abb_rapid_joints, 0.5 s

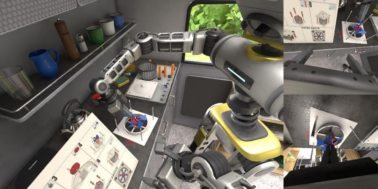R joints 89 29 -106 70 115 -93 45, 453 -172 959, -45 5 -89, -12 -99 0, 3. L joints 80 62 -96 136 53 -49 37, 390 106 1002, 43 -47 -77, -74 -67 0, 110. Torso joints 475. Base. Camera 441 306 1491, -10 -74 -66, -98 20 -8
T_ROB_R: MoveAbsJ [89.4,28.6,-106.0,69.6,114.6,-93.2,45.3], vmax, fine, tool0;
T_ROB_R: g_MoveTo 3.1;
T_ROB_L: MoveAbsJ [80.1,61.6,-95.6,135.5,53.4,-49.2,37.1], vmax, fine, tool0;
T_ROB_L: g_MoveTo 110.0;
Set_torso [475.5];
Set_base [0.0,0.0,0.0];

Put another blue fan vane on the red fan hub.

T_ROB_R: MoveAbsJ [87.2,29.2,-106.4,71.5,112.7,-90.3,45.9], vmax, fine, tool0;
T_ROB_R: g_MoveTo 0.1;
Set_base [0.1,0.1,0.0];
